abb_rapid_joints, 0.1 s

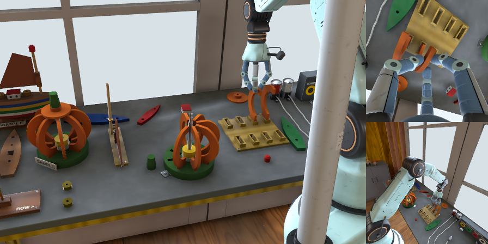R joints 17 30 92 3 66 -91, 442 -139 148, -24 7 -97, 30 95 0, 17, tips 0 -16 147, 14 8 147, -15 9 146. Torso joints 278. Base. Camera -351 691 737, 69 -47 -55, -55 -84 3
MoveAbsJ [17.2,29.9,91.7,2.5,65.5,-91.1], vmax, fine, tool0;
g_MoveTo 16.7;
Set_thumb [0.0,-15.5,147.1];
Set_index [14.2,8.2,146.9];
Set_middle [-14.9,8.6,146.5];
Set_torso [278.2];
Set_base [0.0,0.0,0.0];

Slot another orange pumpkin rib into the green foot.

MoveAbsJ [17.2,30.1,92.0,2.6,64.9,-91.2], vmax, fine, tool0;
g_MoveTo 7.7;
Set_thumb [0.0,-11.0,147.0];
Set_index [9.2,5.2,146.9];
Set_middle [-11.7,6.5,146.4];
Set_base [0.1,-0.2,0.0];
